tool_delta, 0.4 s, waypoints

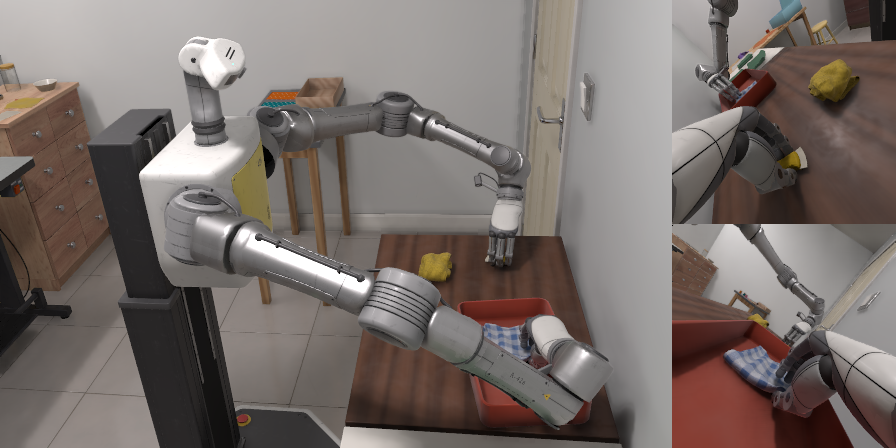R 325 872 1024, -2 87 50, -5 -50 86, 21, tips 16 33 134, 25 69 135, 7 70 135, -11 70 132. L 342 885 1404, -1 100 -1, 33 1 95, 21, tips 15 -31 135, 25 -68 136, 7 -68 135, -11 -68 131. Base. Camera 1681, -4 47 88, 100 8 0

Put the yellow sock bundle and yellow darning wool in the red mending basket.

R500495495500500500511t498489502i500500500m500500500r500500500 L500500501500500500489t501493498i499505498m500503499r500507500
